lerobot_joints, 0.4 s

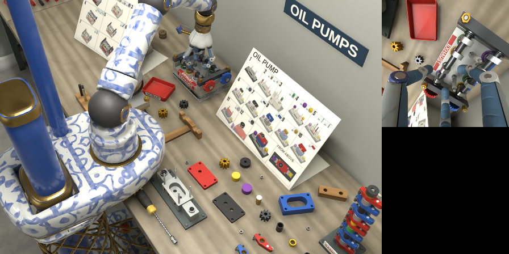R joints -33 52 -9 74 12 62 17, 529 263 132, -14 0 -99, 99 5 -14, 56, tips 0 -36 146, 31 18 147, -31 18 146. Torso joints 582. Base. Camera -211 -837 1236, 36 56 -74, 84 -54 1
{"j1.pos": -33.0, "j2.pos": 52.0, "j3.pos": -9.3, "j4.pos": 74.4, "j5.pos": 12.5, "j6.pos": 62.0, "j7.pos": 17.5, "grip.pos": 40, "thumb_x.pos": 0.0, "thumb_y.pos": -36.3, "thumb_z.pos": 146.3, "index_x.pos": 31.2, "index_y.pos": 17.9, "index_z.pos": 146.6, "middle_x.pos": -31.1, "middle_y.pos": 18.2, "middle_z.pos": 146.4, "t1.pos": 581.9, "forward.pos": 0.0, "left.pos": 0.0, "turn_left.pos": 0.0}

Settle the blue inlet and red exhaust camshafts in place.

{"j1.pos": -33.1, "j2.pos": 52.6, "j3.pos": -9.4, "j4.pos": 74.3, "j5.pos": 12.7, "j6.pos": 61.6, "j7.pos": 18.3, "grip.pos": 40, "thumb_x.pos": 0.0, "thumb_y.pos": -36.2, "thumb_z.pos": 146.3, "index_x.pos": 31.2, "index_y.pos": 17.6, "index_z.pos": 146.7, "middle_x.pos": -31.7, "middle_y.pos": 18.3, "middle_z.pos": 146.4, "t1.pos": 581.9, "forward.pos": -0.1, "left.pos": -0.1, "turn_left.pos": 0.0}
